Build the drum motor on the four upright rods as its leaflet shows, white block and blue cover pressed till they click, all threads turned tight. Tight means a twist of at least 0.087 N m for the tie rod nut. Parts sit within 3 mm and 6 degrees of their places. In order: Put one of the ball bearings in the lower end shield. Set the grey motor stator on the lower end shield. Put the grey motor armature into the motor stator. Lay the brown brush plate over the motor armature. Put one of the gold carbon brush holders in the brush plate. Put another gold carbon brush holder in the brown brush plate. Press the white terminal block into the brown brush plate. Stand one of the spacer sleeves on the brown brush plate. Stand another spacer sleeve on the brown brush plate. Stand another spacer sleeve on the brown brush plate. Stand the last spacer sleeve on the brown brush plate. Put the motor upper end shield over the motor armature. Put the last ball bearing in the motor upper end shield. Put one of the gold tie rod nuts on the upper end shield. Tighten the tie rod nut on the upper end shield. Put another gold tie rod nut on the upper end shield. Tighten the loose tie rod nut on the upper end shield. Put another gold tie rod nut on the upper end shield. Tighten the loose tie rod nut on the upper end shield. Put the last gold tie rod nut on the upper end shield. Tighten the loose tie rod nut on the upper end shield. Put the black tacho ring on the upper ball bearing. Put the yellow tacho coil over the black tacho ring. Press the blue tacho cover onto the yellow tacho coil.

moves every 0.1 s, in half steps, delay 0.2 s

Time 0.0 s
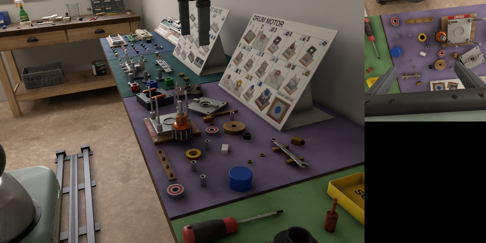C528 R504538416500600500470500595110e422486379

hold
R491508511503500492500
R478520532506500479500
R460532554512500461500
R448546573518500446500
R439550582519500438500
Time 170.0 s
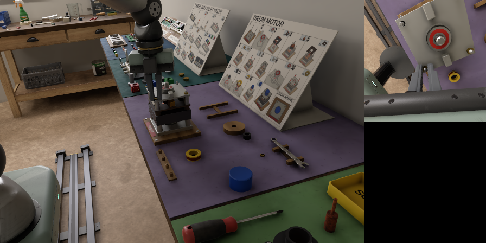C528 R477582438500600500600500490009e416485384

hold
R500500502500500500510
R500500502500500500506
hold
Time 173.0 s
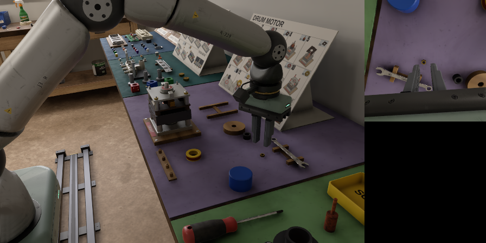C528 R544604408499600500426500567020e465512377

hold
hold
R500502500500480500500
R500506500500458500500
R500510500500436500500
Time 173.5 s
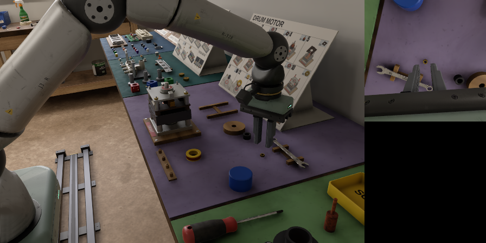C528 R544604409500600500424500565020e466512377

R500512500500420500500
R500514500500412500500
R500514500500414500500
R500514500500428500500
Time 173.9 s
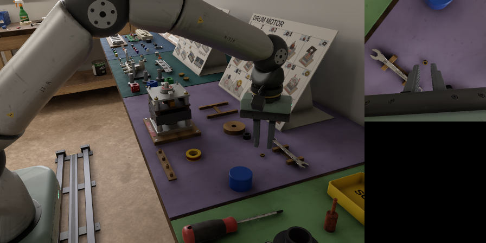C528 R544606409500600500402500519020e468514373

R500514500500446500500
R500520500500472500500
R500526500500492500500
R500518500
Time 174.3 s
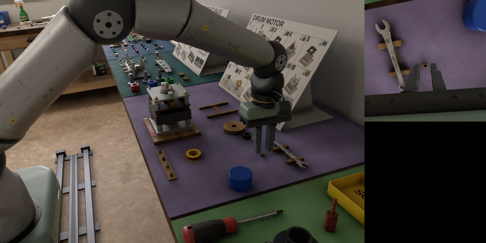C528 R544609409500600500405500470020e470516370

R500506500500500500480
hold
hold
hold
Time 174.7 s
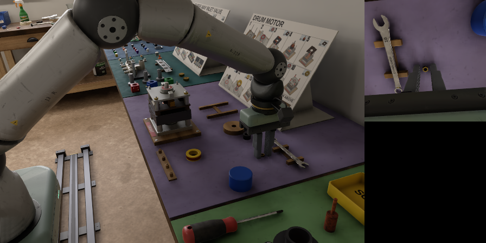C528 R544612409500600500405500469009e470517370

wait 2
R495472506500496500500
R486446515500488500500
R464440538500466500500
R441448564500444500500
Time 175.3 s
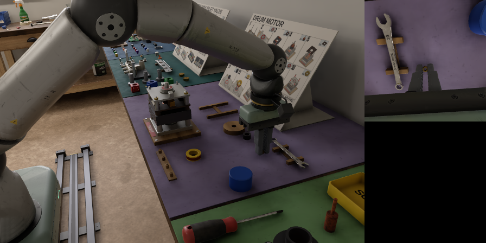C528 R542606410500600500406500465009e468514370

R427450579500434500500e467466506
R423452580500430500500
R425456578500428500500
R425456582500428502500
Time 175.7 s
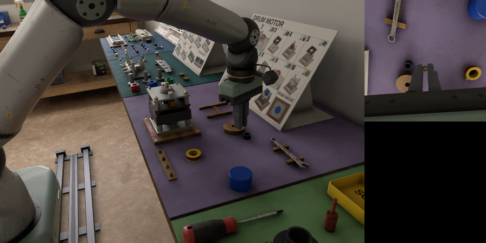C528 R528595426501600500433500426009e461507372

R425458582500430502500
R425458582500430500500
R425454580500430500500
R427456581500430500500
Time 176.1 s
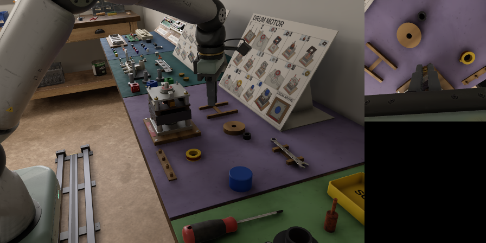C528 R511586444501600500482500402009e455503376

R427458581500430502500
R429462575500434502500
R448486555500452500500
R468508533500472500500
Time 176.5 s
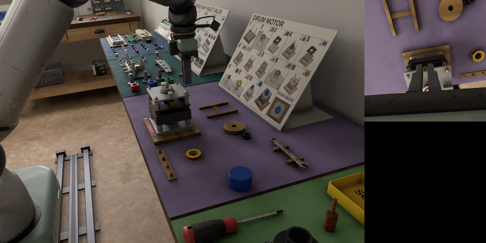C528 R495576461500600499535499406009e453502382

R486510515500486500500
R497504506502496500500
R500500500
hold
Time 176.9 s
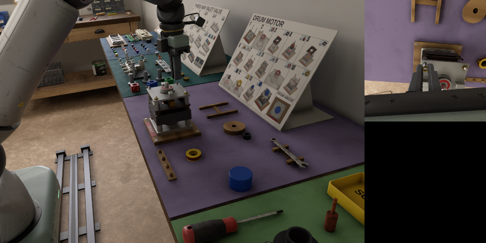C528 R490577466501600500547499412009e454503385

R500500500
R500508500
R502516500
R502518500
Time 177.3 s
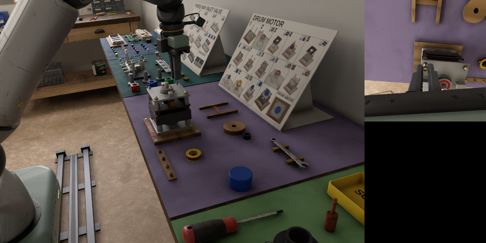C528 R490578466501600500547500412009e454503384

R500516500
hold
hold
hold
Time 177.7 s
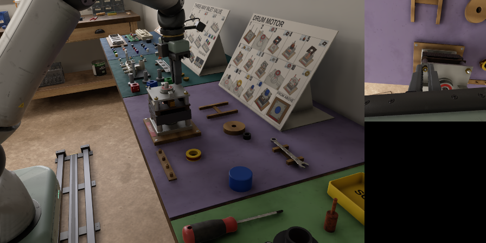C528 R490581466501600500547500412009e454504385

R502502500500548500500
R502500500500596500500
R500500500500612500500
R500500500500612500500
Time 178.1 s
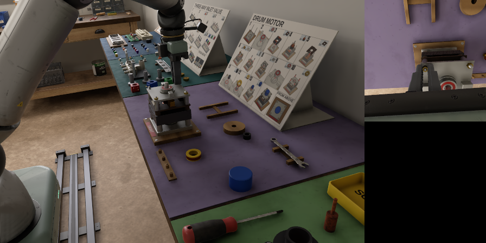C528 R490581466500600500513500401009e452502386

R500500500500612500500
R500500500500612500500
R500500500500612500500
R500500500500612500500
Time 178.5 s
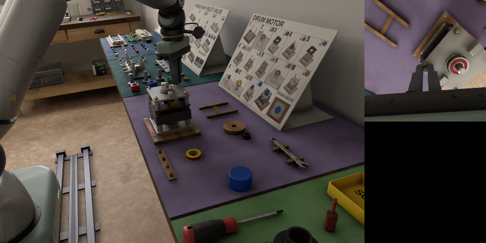C528 R490581466500600500434500425009e446499390

R500500500500612500500
R500500500500612500500
R500500500500612500500e485496508
R498500500500612500500
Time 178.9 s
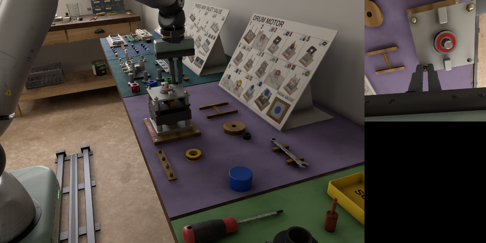C528 R490581466500600500400500501009e441498394

R498500500500612500500
R498500500500612500500
R498500500500612500500
R498500500500612500500
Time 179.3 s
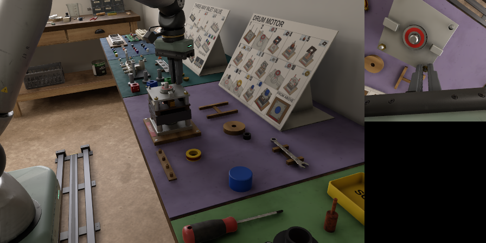C528 R490581466500600500436500576009e438497396

R498500500500612500500
R498500500500614500500
R498500500500612500500
R500500502500612500500
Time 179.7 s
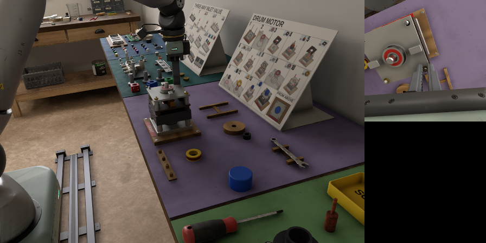C528 R490581466500600500516500599009e434496400

R500500502500612500500
R500500502500612500500
R500500502500612500500
R500500502500612500500
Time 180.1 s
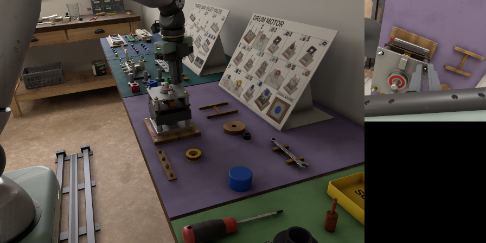C528 R490581466500600500585500552009e431496403

R500500502500612500500
R500500502500604500500
R500500502500564500500
R500500502500522500500
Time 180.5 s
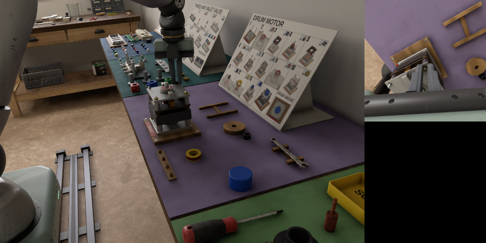C528 R490581466500600500596500472009e427497406

hold
hold
R500500502500500500510
R500500502500500500506
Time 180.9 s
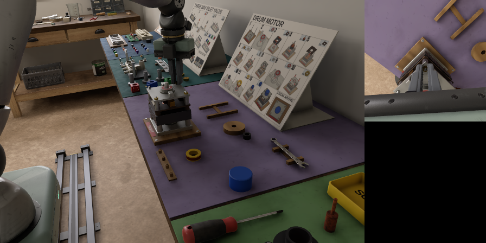C528 R490581466500600500593500462009e427497407

R500500500
hold
R500500498500492500500
R500500500500452500500
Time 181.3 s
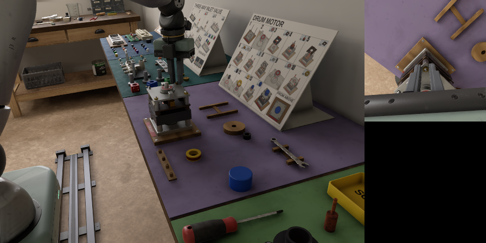C528 R490581466500600500592500462015e427497407

R500500500500408500500
R500500500500388500500
R500500500500386500500
R500500500500386500500
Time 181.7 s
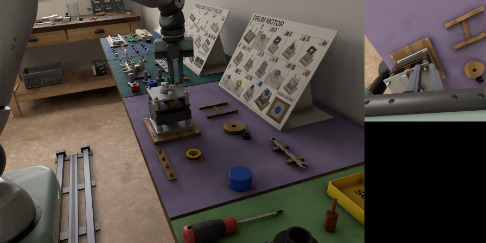C528 R490581466500600500598500519015e429496405

R500500500500386500500
R500500500500386500500
R500500500500386500500
R500500500500386500500e522502480
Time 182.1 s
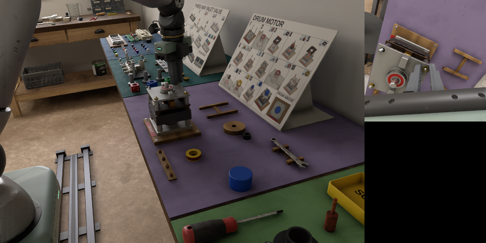C528 R490581466500600500549500587015e432496401

R500500500500386502500
R502500498500386502500
R500502500500386500500
R500502500500386500500
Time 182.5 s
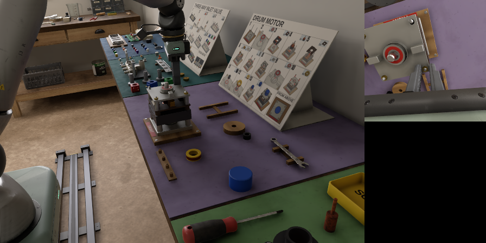C528 R490581466500600500464500593015e437497397

R500500500500386500500
R500500500500386500500
R498500500500386500500
R500500500500386500500
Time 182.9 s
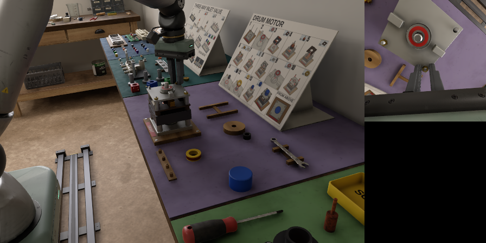C528 R490581466500600500405500533015e441498394

R500500500500386500500
R500500500500386500500
R500500500500386500500
R500500500500386500500
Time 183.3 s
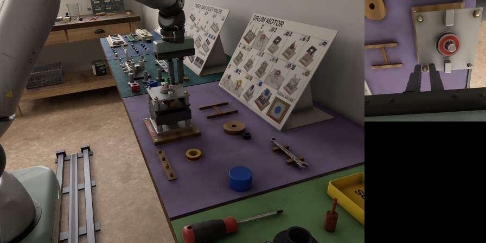C528 R490581466500600500414500449015e445499391

R500500500500386500500
R500500500500386500500
R500500500500394500500e530514481
R502500500500434500500
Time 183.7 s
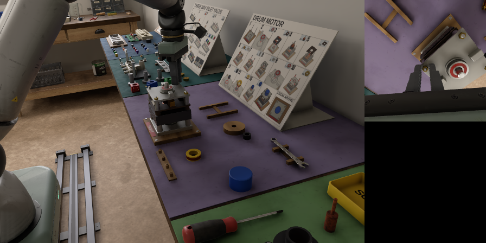C528 R490581466500600500484500401015e450501388

hold
hold
hold
R500500500500500500485
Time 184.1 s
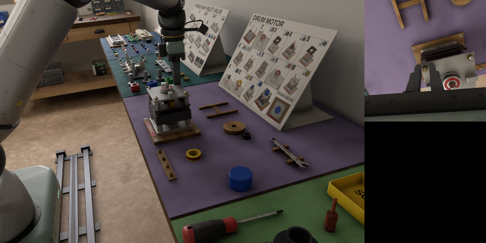C528 R490581466500600500514500401015e453503386

hold
hold
hold
R500500500500508500500
R500500500500548500500
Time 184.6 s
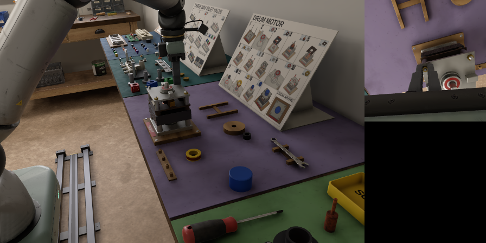C528 R490581466500600500514500401009e453503386

R498502500500592500500
R498502500500610500500
R500502500500614500500
R500502500500614500500
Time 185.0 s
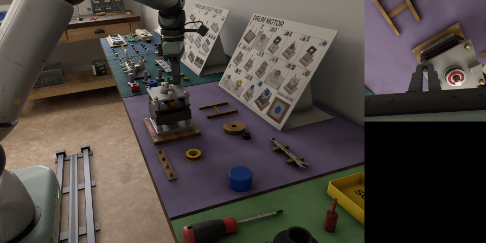C528 R490581466500600500467500406009e449500388

R500502500500614500500
R500502500500614500500
R500502500500614500500
R500502500500614500500
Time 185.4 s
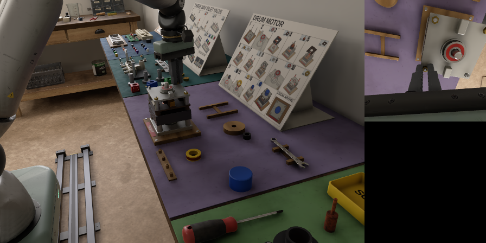C528 R490581466500600500407500464009e443498392

R500502500500614500500
R500502500500614500500
R500502500500614500500
R500502500500614500500
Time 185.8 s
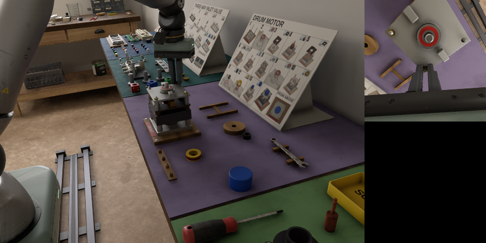C528 R490581466500600500413500549009e439497396

R500502500500614500500
R500502500500614500500
R500502500500614500500
R500502500500614500500
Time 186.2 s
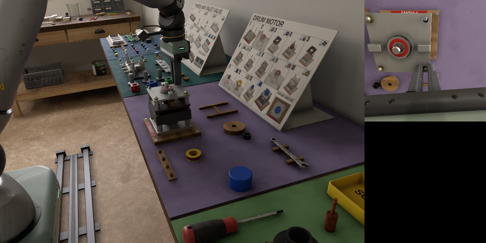C528 R490581466500600500481500598009e435496399

R500502500500614500500
R500502500500614500500
R500502500500614500500
R500502500500612500500
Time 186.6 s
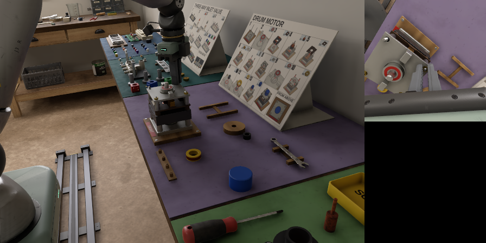C528 R490581466500600500563500577009e431496403

R500500500500612500500e491502509
R500500500500614500500
R500500500500608500500
R500500500500566500500
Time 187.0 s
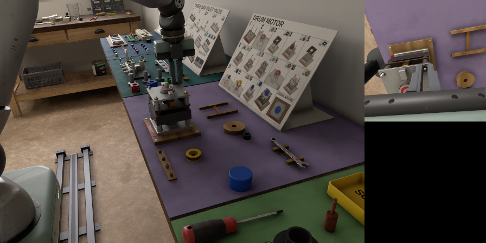C528 R490581466500600500600500502009e429496405

R500500500500522500500
hold
hold
R500500500500500500510
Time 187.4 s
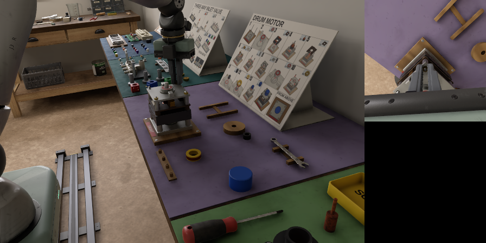C528 R490581466500600500593500462009e427497406

R500500500500500500506
hold
hold
R500500500500474500500
R500502500500428500500
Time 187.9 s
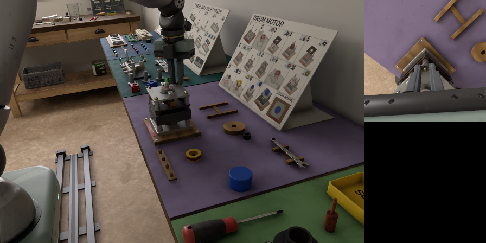C528 R490581466500600500593500462015e427497406

R500500500500396500500
R500500500500386500500
R500500500500386500500
R500500500500386500500
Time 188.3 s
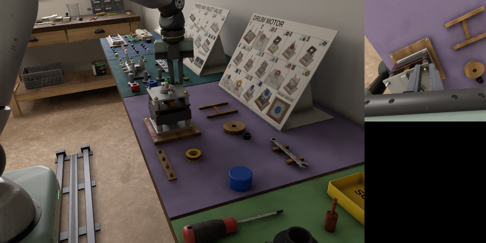C528 R490581466500600500598500519015e430496404

R500500500500386500500
R500500500500386500500
R500500500500386500500
R500500500500386500500
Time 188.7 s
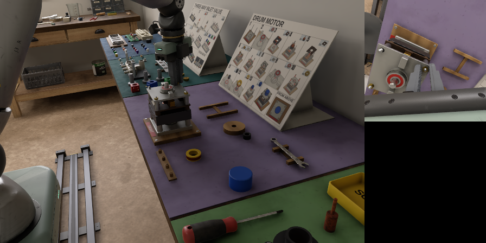C528 R490581466500600500549500587015e433496401

R500502500500386500500
R500502500500386500500
R500500498500386500500
R500500500498386500500
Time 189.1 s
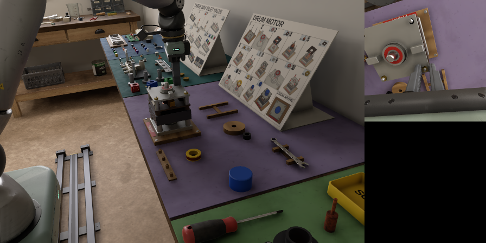C528 R490582466500600500464500593015e437497397

R500500500498386500500
R500500500500386500500
R500500500500386500500
R500500500500386500500
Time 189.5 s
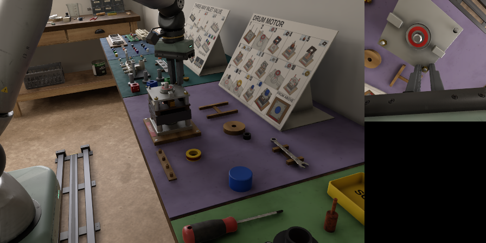C528 R490582466500600500405500533015e441498394

R500500500500386500500e528510481
R500500500500386500500
R500500500500386500500
R500500500500386500500
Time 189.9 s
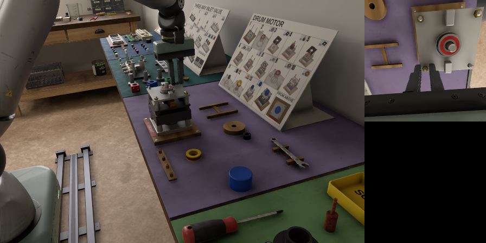C528 R490582466500600500414500449015e446499390

R500500500500386500500
R500500500500386500500
R500500500500412500500
R500500500500458500500
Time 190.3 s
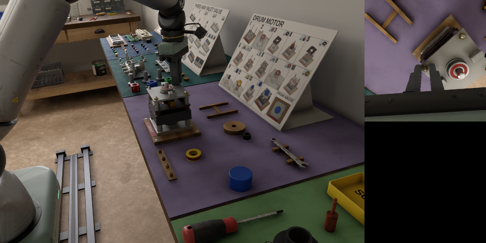C528 R490582466500600500485500401015e451502387

hold
hold
hold
R500500500500502500485
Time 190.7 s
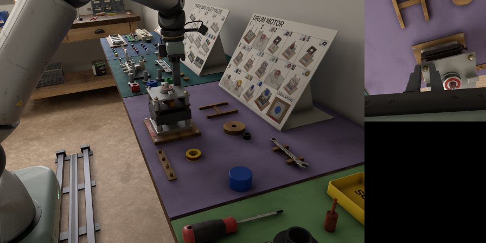C528 R490582466500600500514500401015e452503386

hold
R500500500500500500500
hold
R500500500500526500500
R500500500500572500500
